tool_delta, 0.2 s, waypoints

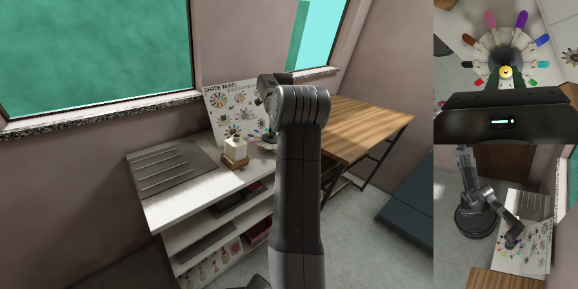R 261 403 711, 0 100 0, -3 0 100, 27. Base. Head 42 34. Camera 496, 0 55 83, 100 0 0

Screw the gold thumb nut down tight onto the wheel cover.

R500500500500500597473 B500500500 E498500
